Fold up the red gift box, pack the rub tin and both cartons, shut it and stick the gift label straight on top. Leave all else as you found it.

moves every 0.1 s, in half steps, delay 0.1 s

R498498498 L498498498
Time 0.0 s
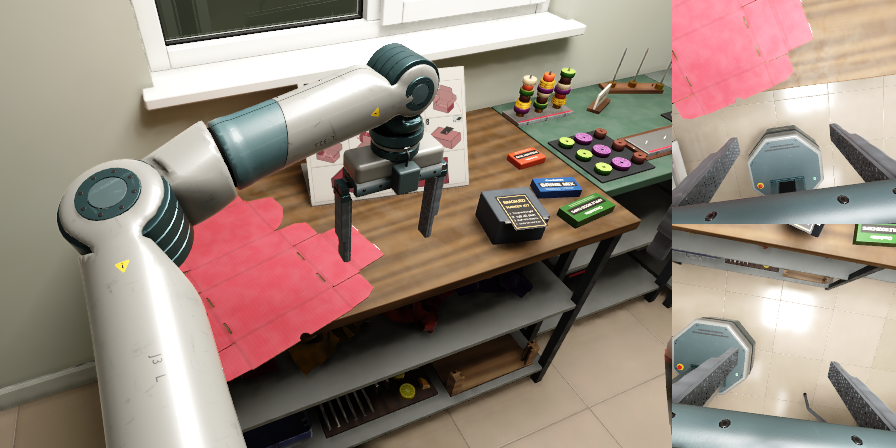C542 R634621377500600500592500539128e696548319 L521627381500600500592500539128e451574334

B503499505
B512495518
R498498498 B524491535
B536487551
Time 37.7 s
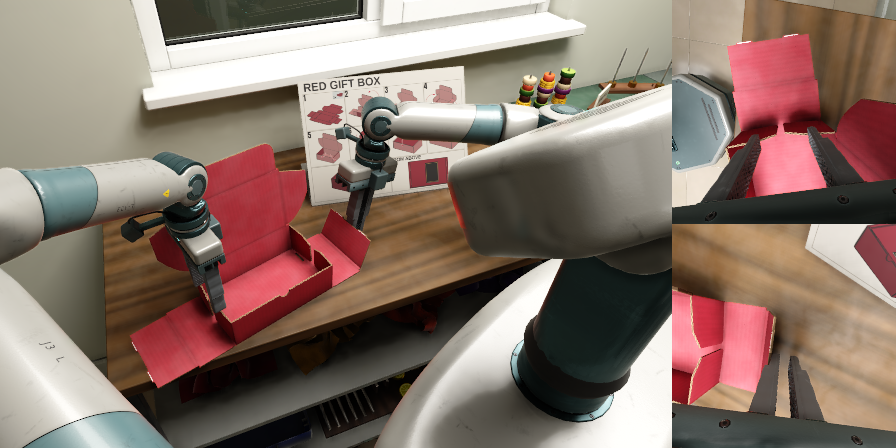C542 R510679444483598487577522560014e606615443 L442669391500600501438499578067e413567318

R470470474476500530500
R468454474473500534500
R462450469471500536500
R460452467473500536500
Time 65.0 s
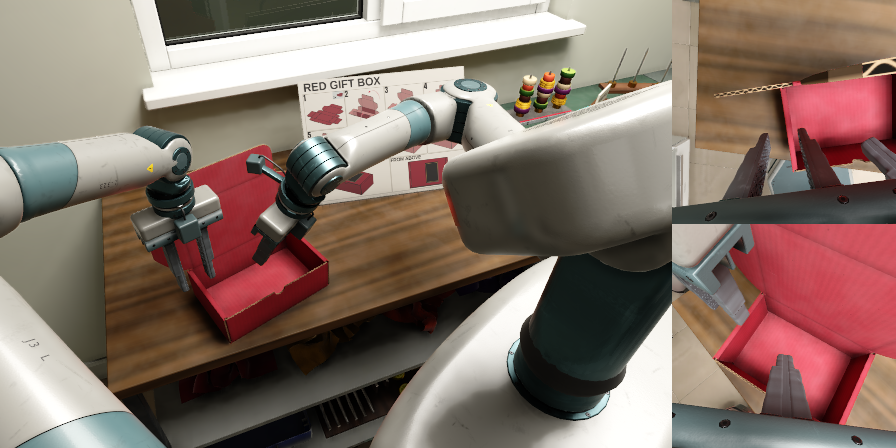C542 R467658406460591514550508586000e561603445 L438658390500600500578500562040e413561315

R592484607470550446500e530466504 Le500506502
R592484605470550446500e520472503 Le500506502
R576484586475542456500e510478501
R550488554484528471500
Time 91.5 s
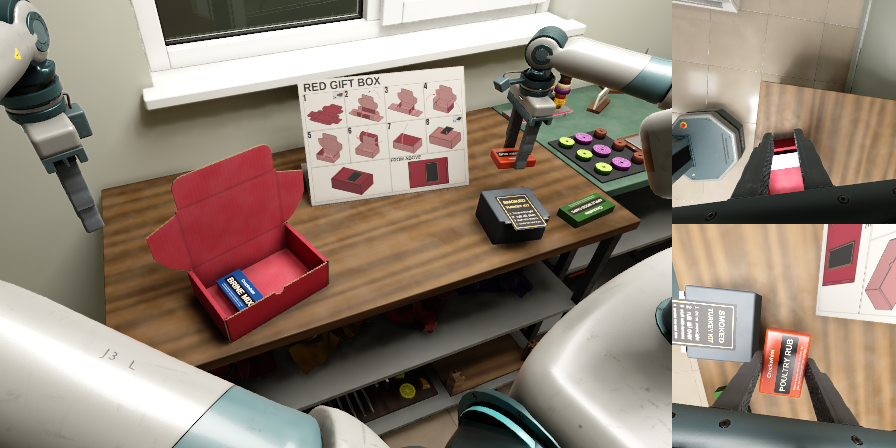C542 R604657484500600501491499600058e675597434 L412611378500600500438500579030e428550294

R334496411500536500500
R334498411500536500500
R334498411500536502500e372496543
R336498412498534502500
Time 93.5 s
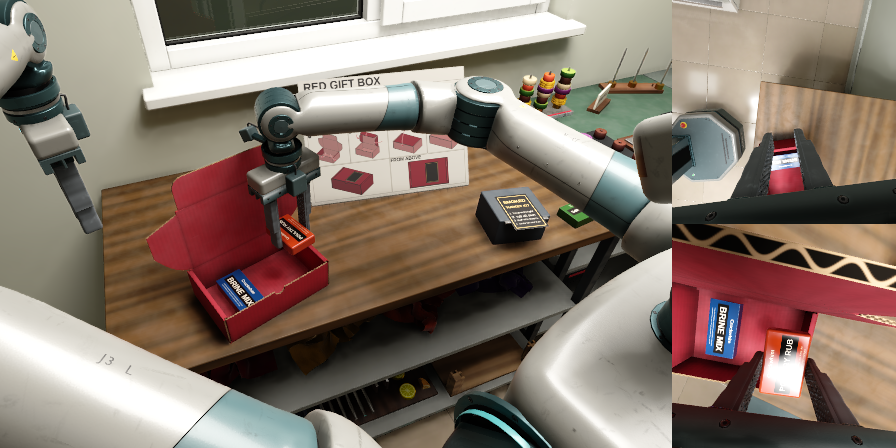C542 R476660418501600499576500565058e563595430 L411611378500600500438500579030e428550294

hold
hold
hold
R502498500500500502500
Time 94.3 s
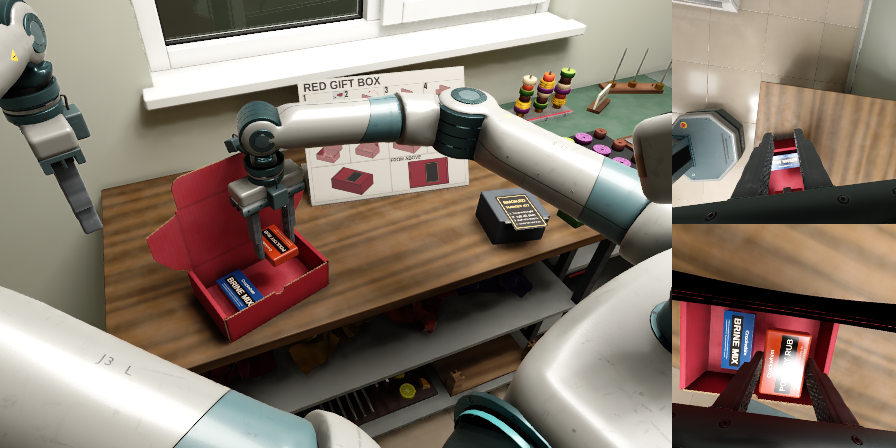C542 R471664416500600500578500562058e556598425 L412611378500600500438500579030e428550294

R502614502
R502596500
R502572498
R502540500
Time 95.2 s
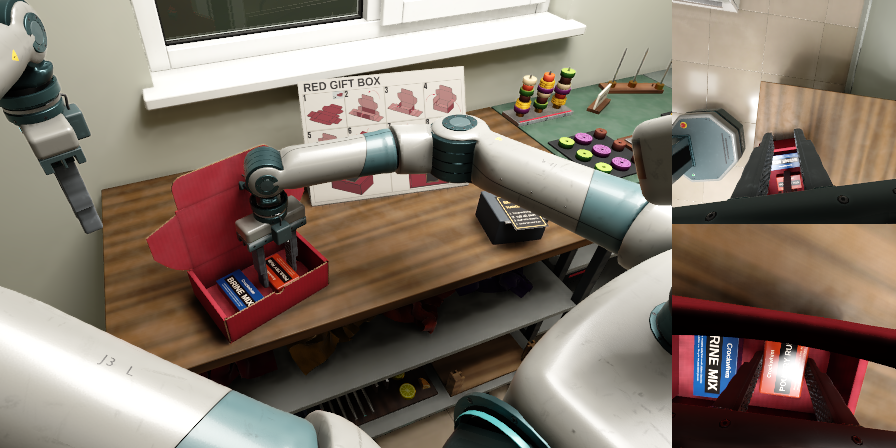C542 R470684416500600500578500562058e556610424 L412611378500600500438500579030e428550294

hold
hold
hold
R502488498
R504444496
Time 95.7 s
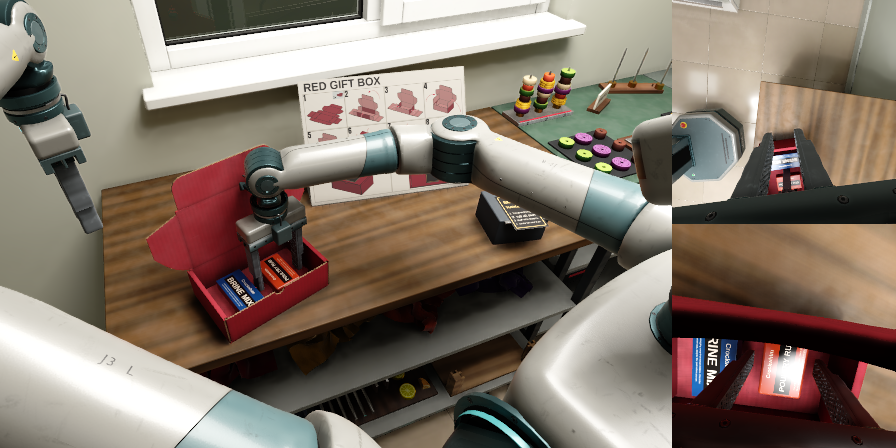C542 R471685416500600500578500562084e556610424 L412611378500600500438500579030e428550294

R506392496
R514350499500498502500
R532340502500494500500e523410518
R573374515500486500500e557428540
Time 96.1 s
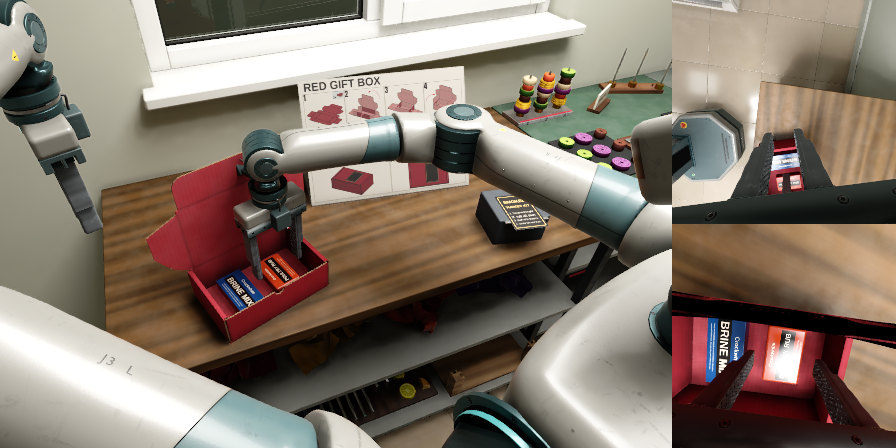C542 R471673416500600500578500562084e556604426 L412611378500600500438500579030e428550294

R614420529500476500500e600456564
R649462541498468500500e633482578
R667484549498464500500e647498577
R673494549498462498500
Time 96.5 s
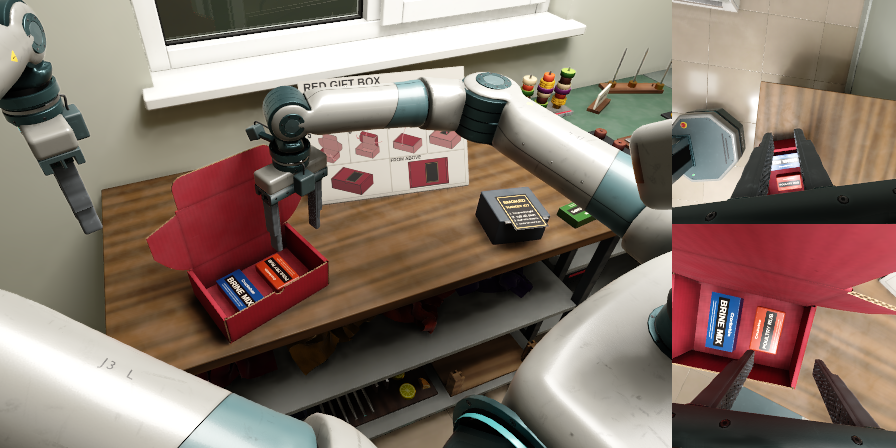C542 R481657419499600501573500568084e569594434 L411611377500600500438500579030e428551294

R675500549498462498500
R673500549500462498500
R675502549500462498500
R675502551500462498500e668508529
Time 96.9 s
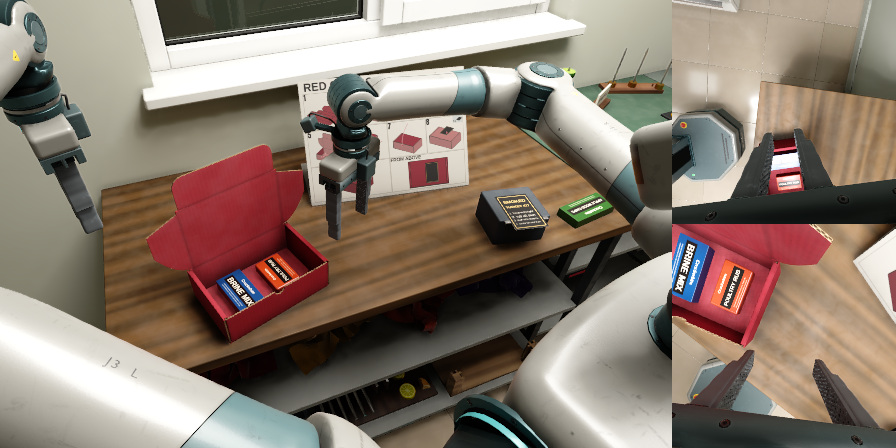C542 R511656427499600500556500583084e595595444 L412611378500600500438500579030e428551294

R675502551498462498500e673508519
R675502551498464498500e672506507 Le499496508
R675502549498464498500e675506495
R675502549500464498500 Le501510510
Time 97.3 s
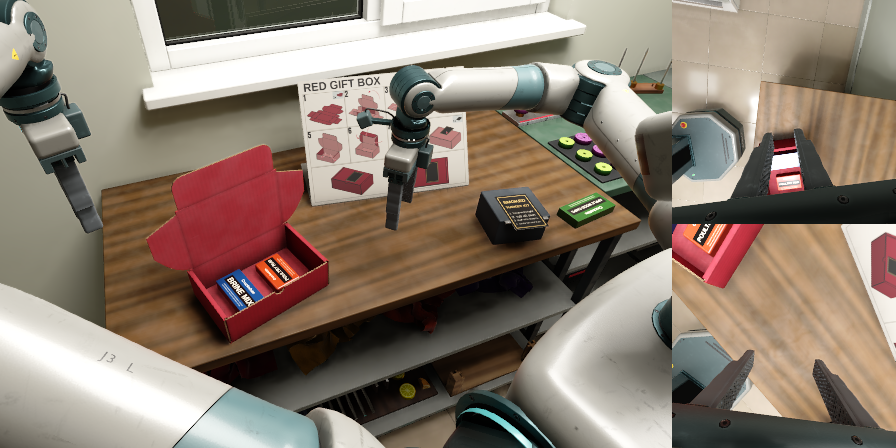C542 R537656435499600500539500592084e622596448 L412611378500600500438500579030e428550294

R673498549500462498500
R671496549500462498500
R671500549500462498500
R671500549500464498500
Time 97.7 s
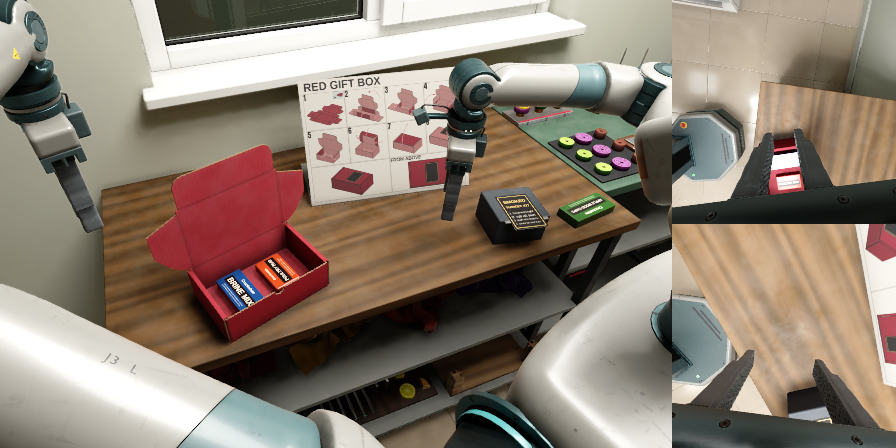C542 R564656443499600500519500598084e649596444 L412611378500600500438500579030e428551294

R671500549500464500500
R671500549500464500500
R671500549500462500500
R671498549502462498500
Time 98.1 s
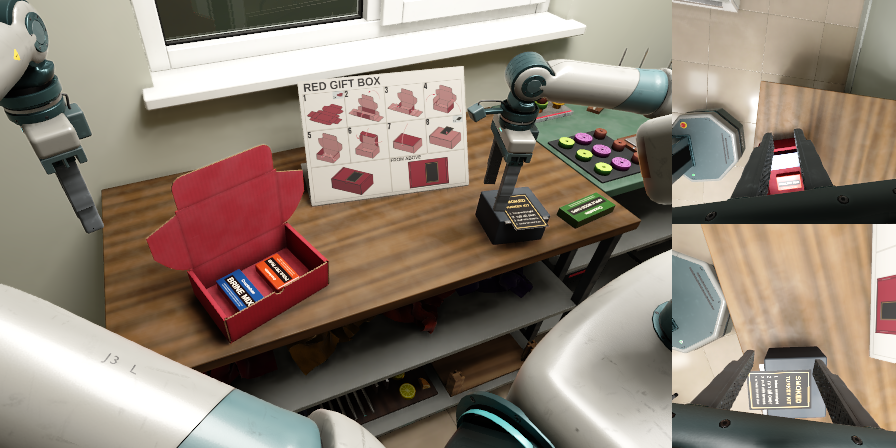C542 R590657451499600500500500600084e674598434 L412611378500600500438500579030e428551294

R671500549502462498500
R671498549502462498500
R671500549500464498500
R669510549500464498500
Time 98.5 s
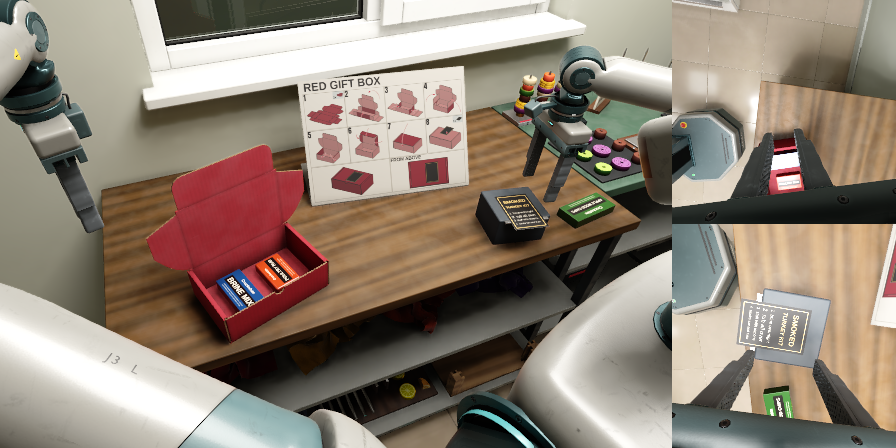C542 R616657459499600500480500598084e693599421 L412611378500600500438500579030e428551294

R663526546500464498500
R651556543502466498500
R632578538502470500500
R593570523502480498500
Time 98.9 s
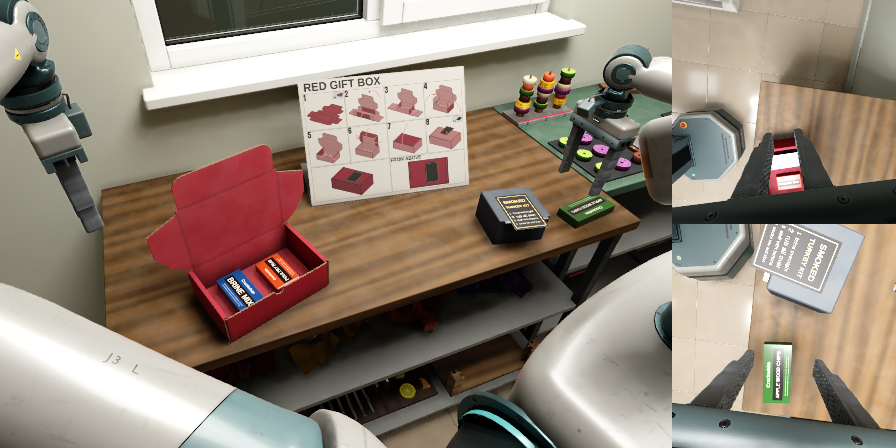C542 R642660466499600499461500592084e705600409 L412611378500600500438500579030e428551294

R553544512
hold
hold
hold
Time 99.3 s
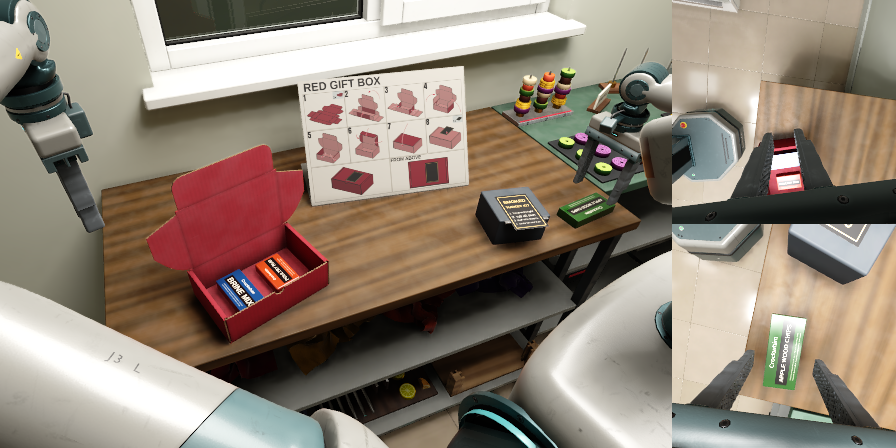C542 R654669469500600500453500588084e708600404 L412611378500600500438500579030e428551294

hold
R500528498e496492504 Le498492504
R500558498
R500584498
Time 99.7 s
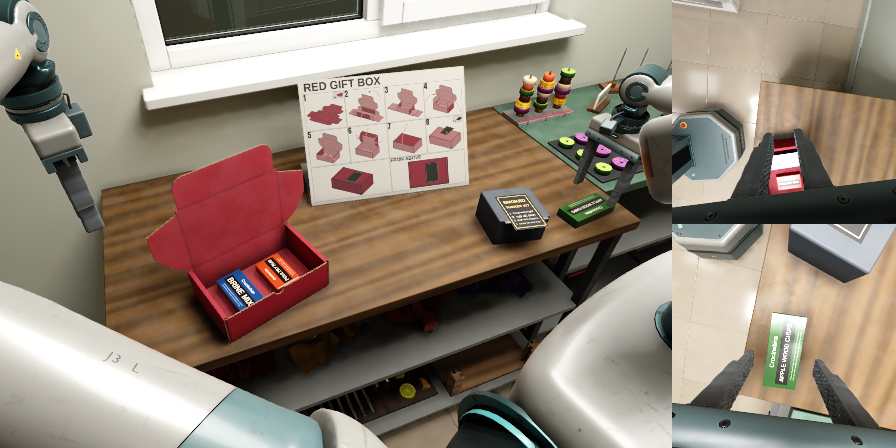C542 R654671469500600500453500588084e708600404 L412611378500600500438500579030e428551294

R500590498
R500566498
R500538498
hold
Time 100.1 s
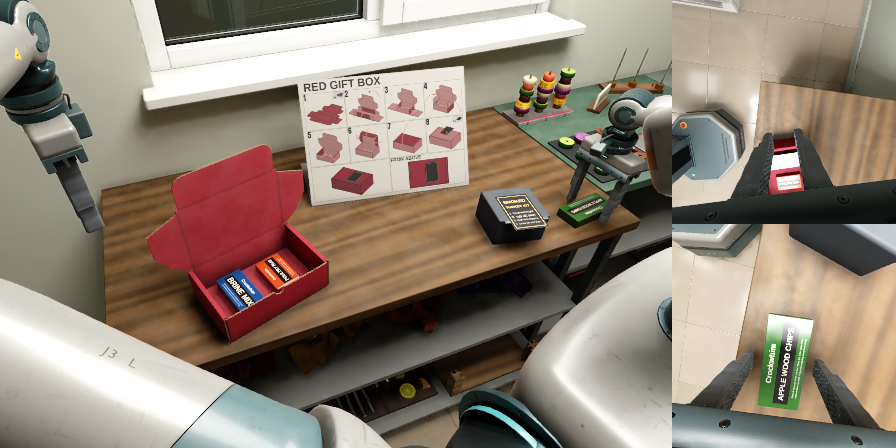C542 R654684469500600500453500589084e707600405 L412611378500600500438500579030e428550294

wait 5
R500498498
hold
hold
R500498498500500500471
hold
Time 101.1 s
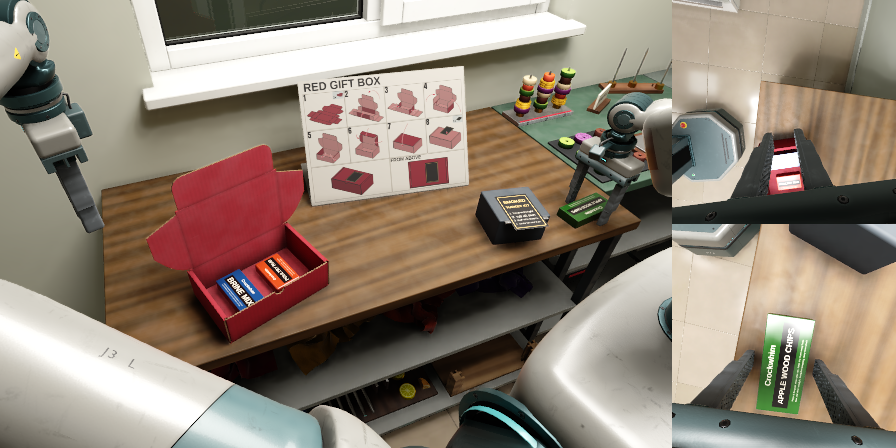C542 R654685470500600500453500588084e707600405 L412611378500600500438500579030e428550294

hold
hold
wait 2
R500474498
R500432498
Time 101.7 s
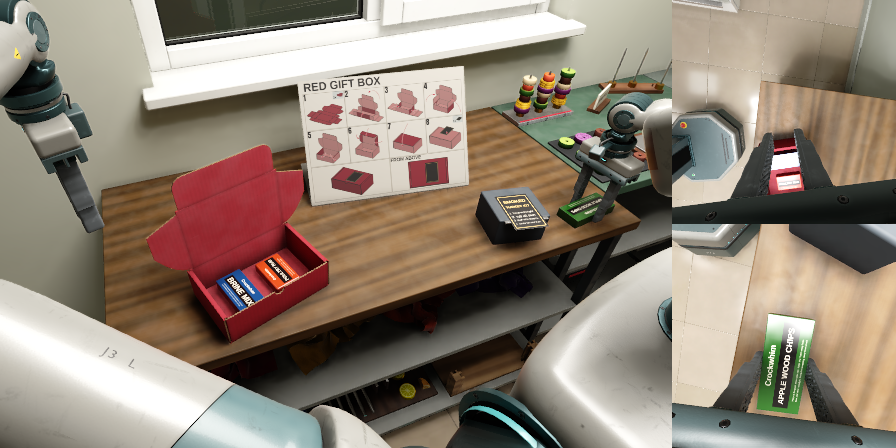C542 R654685470500600500453500588057e707600405 L412611378500600500438500579030e428550294

R500390498
R500362498
R500378496
R500418498
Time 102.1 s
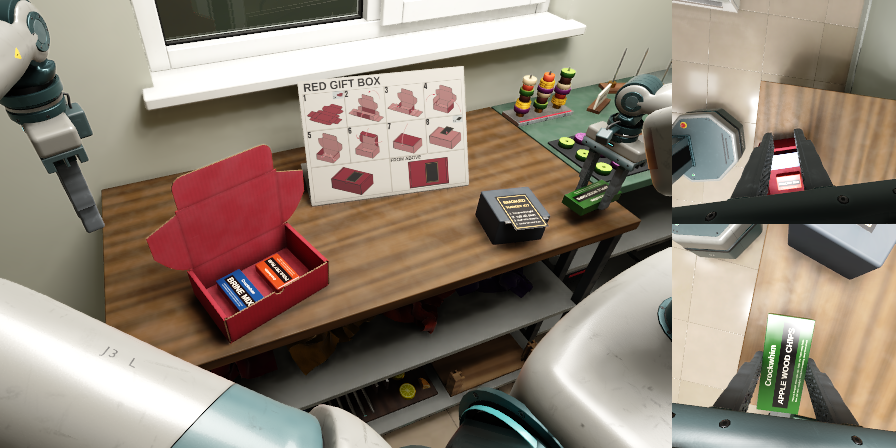C542 R654673470500600500453500588057e708599404 L412611378500600500438500579030e428550294

hold
R500484498
hold
hold
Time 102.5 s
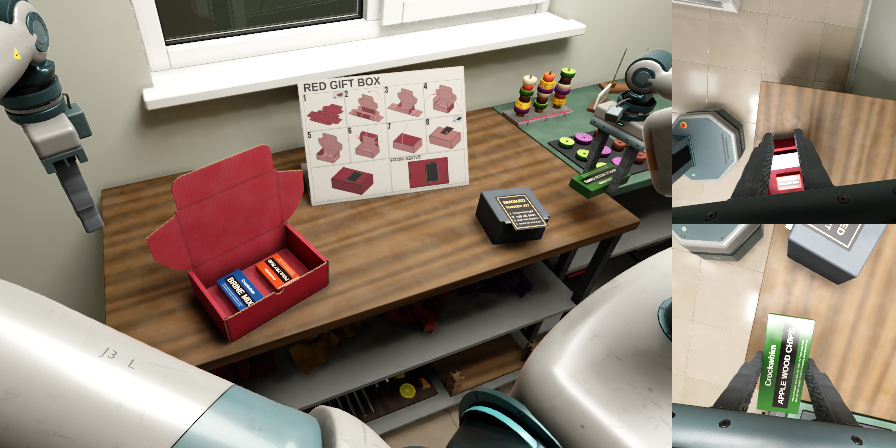C542 R654663470500600500453500588057e708598404 L412611378500600500438500579030e428550294

hold
R449480480500498500500
R398464464500496500500
R351460451
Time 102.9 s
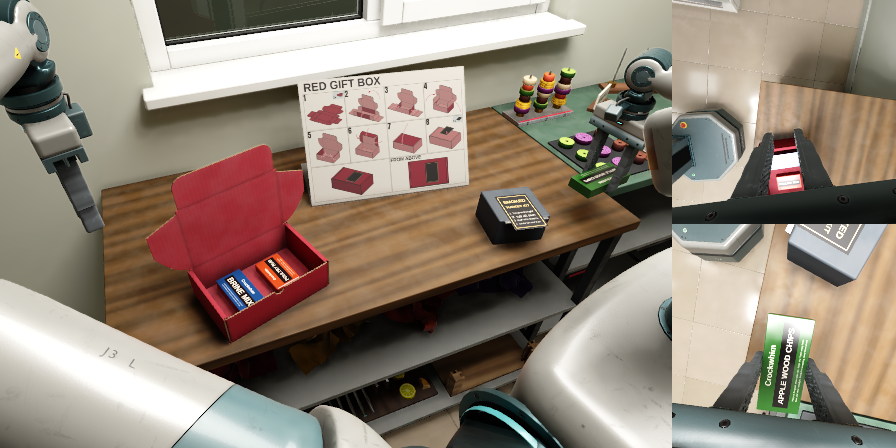C542 R651662469500600500453500588057e708598404 L412611378500600500438500579030e428550294

R332470443500494500500
R326484439e421506584
R324492437500494502500e409506589
R324496437e397506591
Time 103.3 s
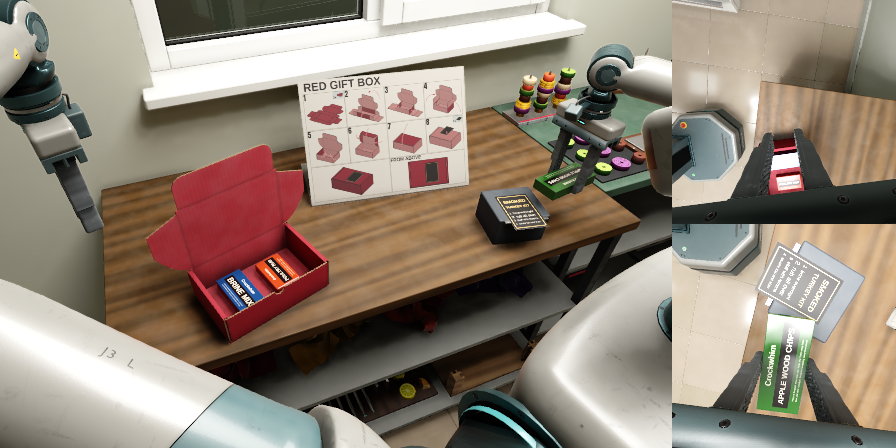C542 R626657461500600500451500587057e699599414 L412611378500600500438500579030e428550294

R324496437500494500500e385504594
R324496439
R324496439500494500500
R324496439
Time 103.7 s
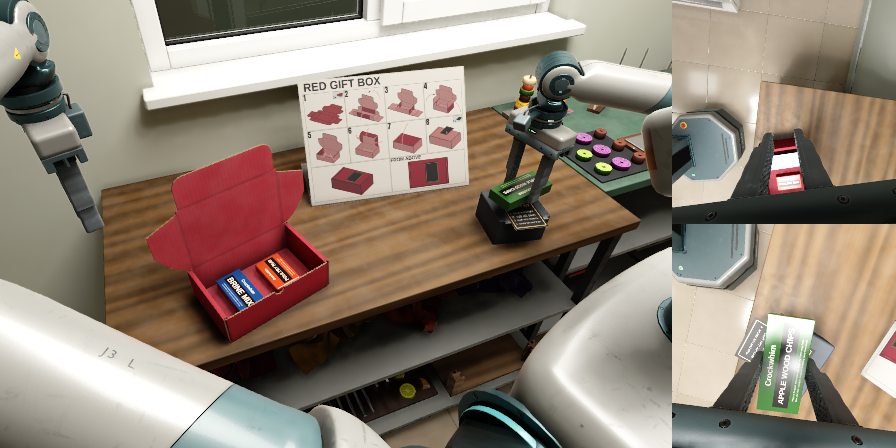C542 R598657452500600500449500586057e683599429 L412611378500600500438500579030e428550294

R324498437500494502500
R324498437e329502565
R324498437500494502500
R324496439
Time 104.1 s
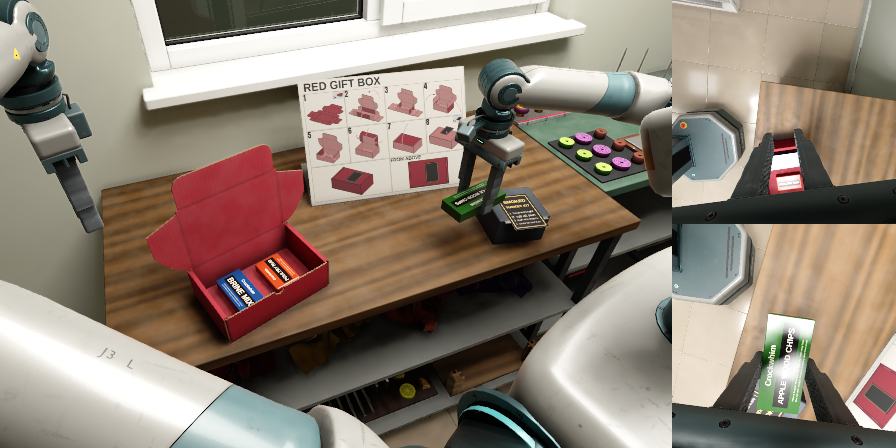C542 R571657443500600500446500584057e659601441 L412611378500600500438500579030e428550294

R324496439500494502500
R324496439
R324498439500494502500
R324496439e314494494
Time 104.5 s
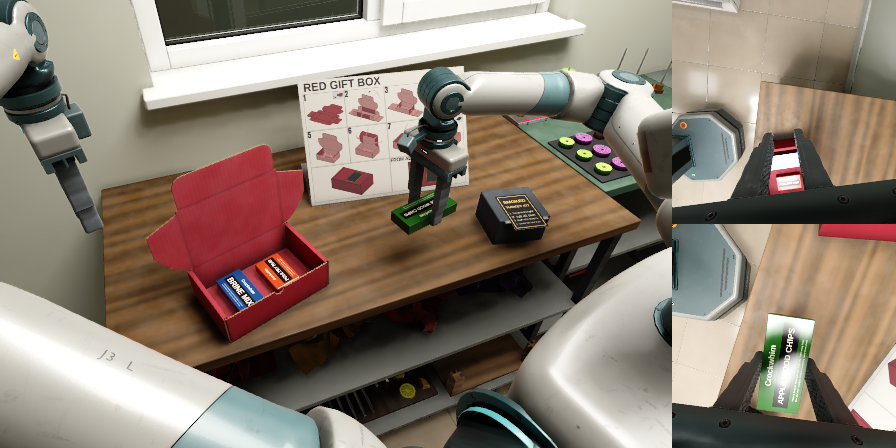C542 R547657435500600500444500583057e630600447 L412611378500600500438500579030e428550294

R326498439500494502500
R326496439
R326496439500494502500
R324496441
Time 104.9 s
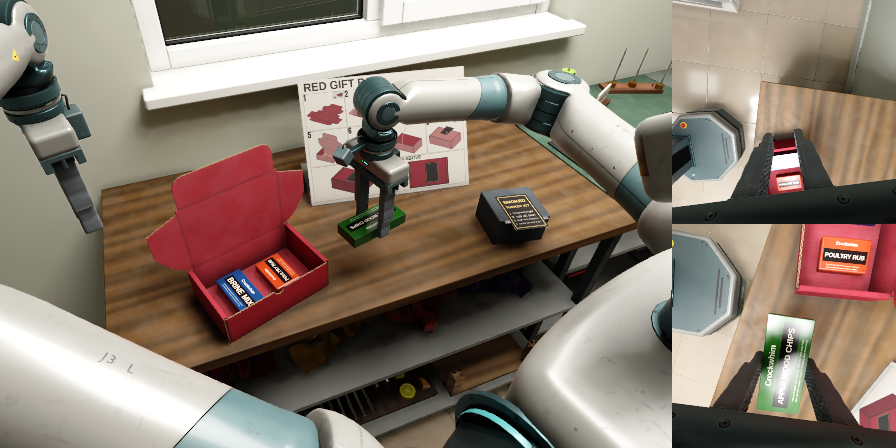C542 R516657425501600500442501581057e601600446 L412611378500600500438500579030e428550294

R326498441502494502500
R326498441e331492421
R326502441502494502500e336492408
R328514443e339498394
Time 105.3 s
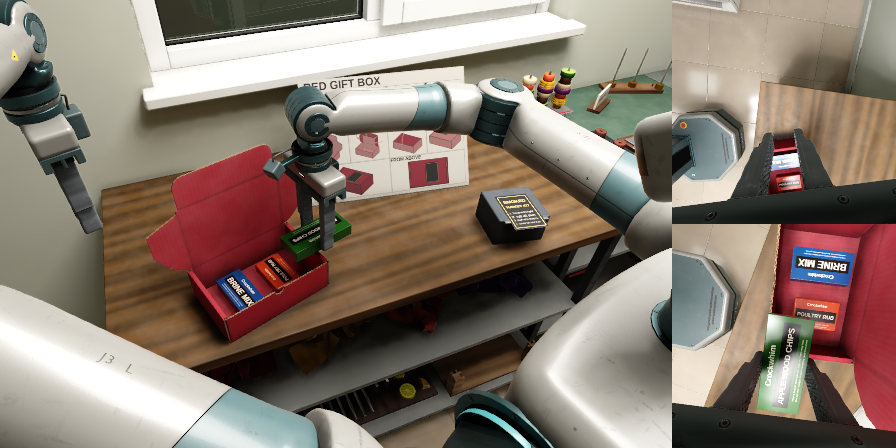C542 R492657417501600500440501580057e574599436 L412611378500600500438500579030e428550294

R340528446502496502500e352510387
R385528461e396510412
R435518479
hold
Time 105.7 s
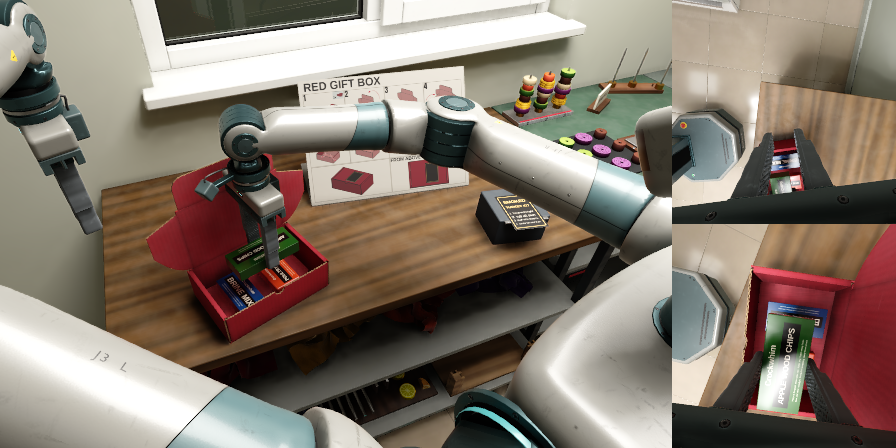C542 R465661408501600500438501579057e550599420 L411612377500600500438500579030e428549294

hold
hold
hold
R502498500500500502500
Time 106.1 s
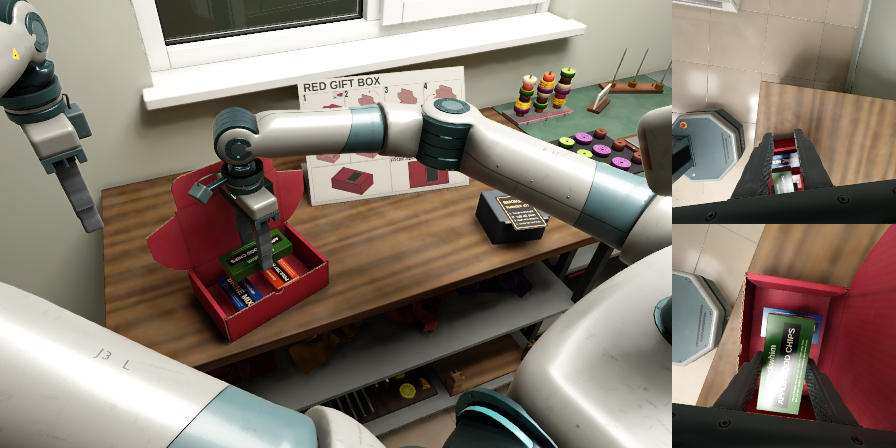C542 R463661408500600500438500579057e548599418 L412611378500600500438500579030e428549294

hold
R502510500
R502536502
R502562504500498500500
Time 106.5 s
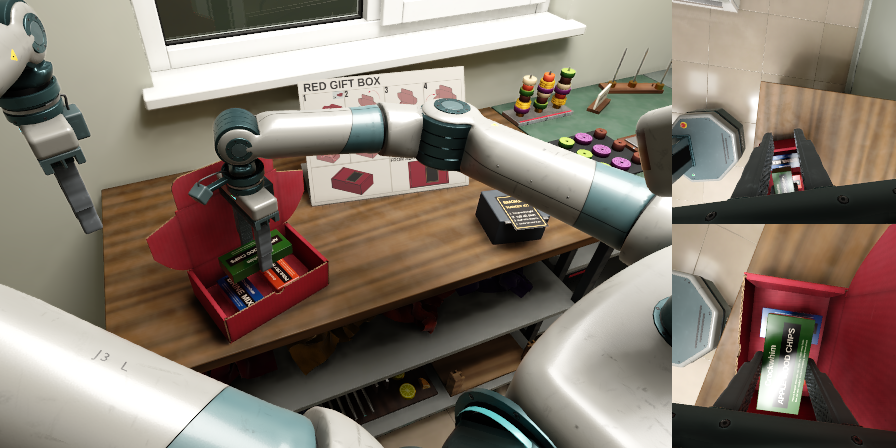C542 R463662408500600500438500579057e548599418 L412611378500600500438500579030e428549293

R502578504
R502578504
R502566502
R502546500
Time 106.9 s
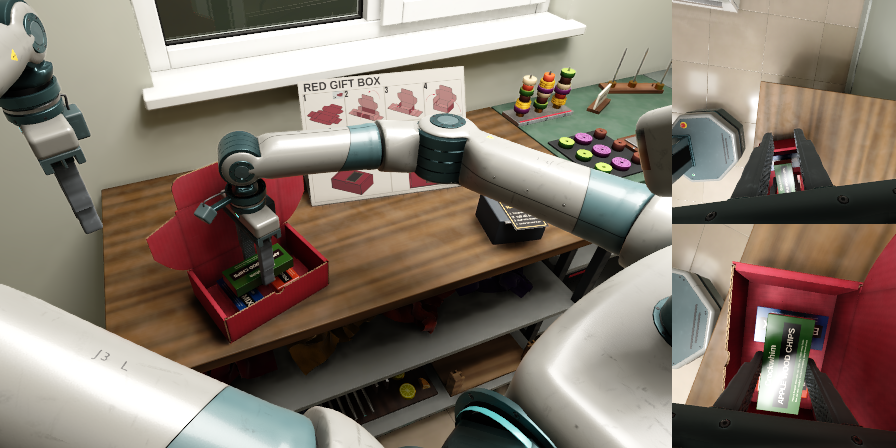C542 R463674409500600500437500578057e548606418 L412611378500600500438500579030e428549294

hold
R502510498
hold
hold
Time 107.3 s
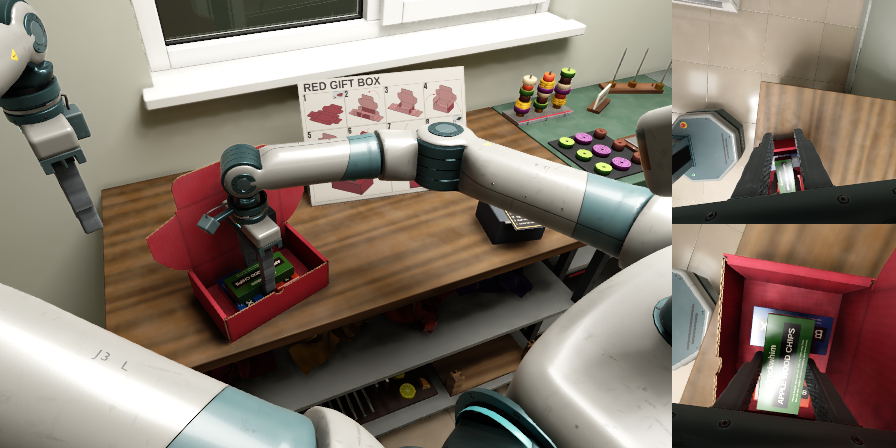C542 R463678409500600500437500578057e548609418 L412611378500600500438500579030e428549294

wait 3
R504496500
R506496500
hold
R506498500
hold
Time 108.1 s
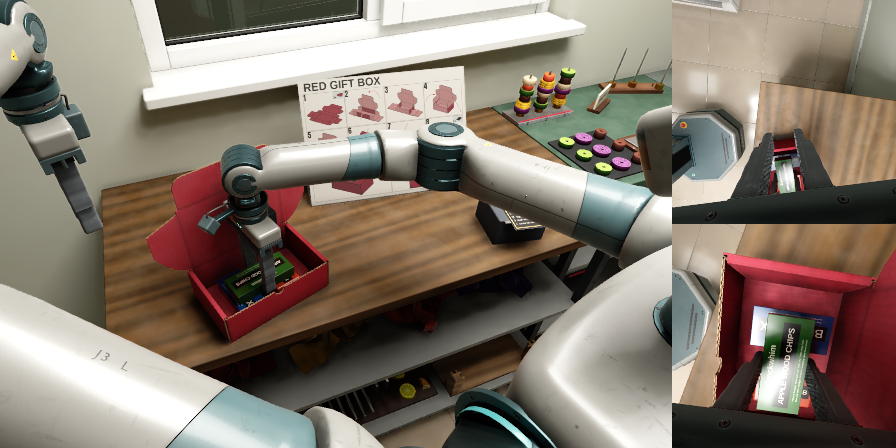C542 R463678409500600500437500578057e548610418 L412611378500600500438500579030e428549294

hold
hold
R502498498500500500523 L504498498500498500506
hold
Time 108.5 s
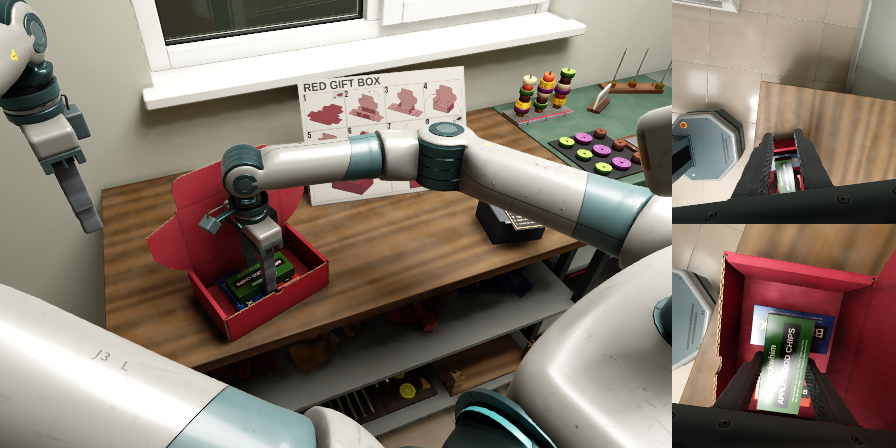C542 R463678409500600500437500578057e548610418 L412611378500600500438500579030e428549294

hold
hold
R504490500 L502496500
R506450496e498470502
R512404497498500502500e509444513
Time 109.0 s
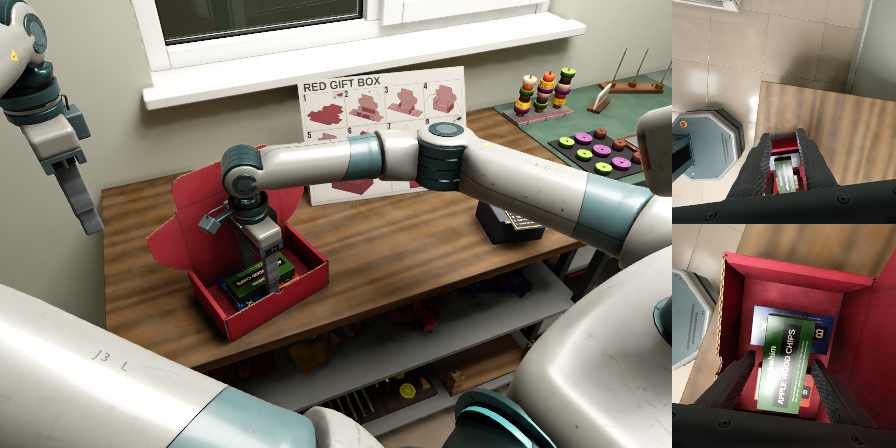C542 R463678409500600500437500578080e548610418 L412611378500600500437500578036e428549293

R527370508496500506500
R548364526491500509500
R569374545489500515500
R586386563485500519500
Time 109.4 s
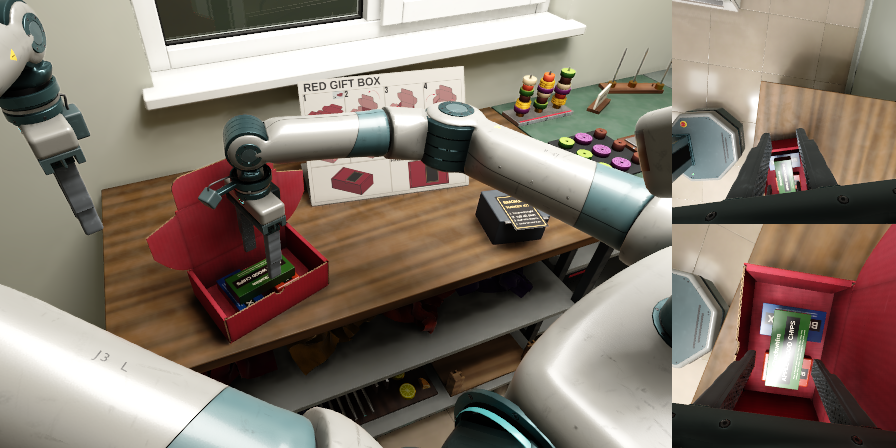C542 R466663410497600499437499578080e552601422 L411611378500600500437500578036e428549294

R593396571482500521500 L504498500
R595400575480500523500 L508502507
R594408581480500523500e631486566 L523526542
R589416591478500524500 L542554583
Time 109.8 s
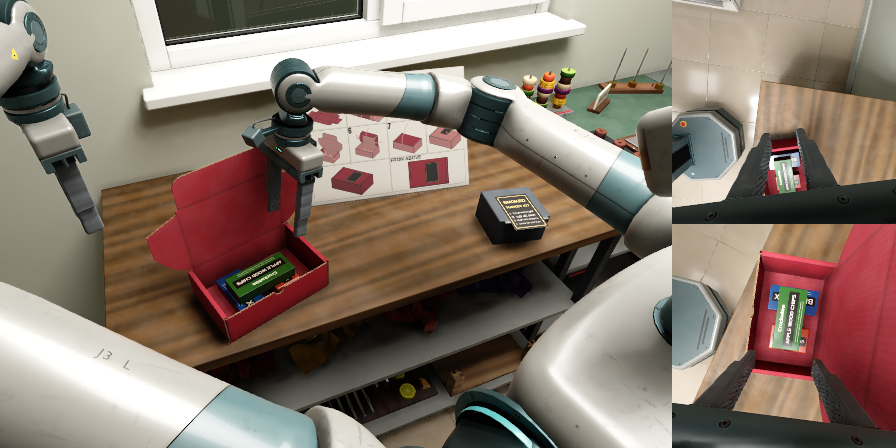C542 R479646420487599490437499578080e571596435 L412611378500600500437500578036e428549294

R578434608476500528500 L559578619
R559454623474500530500 L564588631
R520476634478500524500 L549566600
R482492627485500517500 L530538556
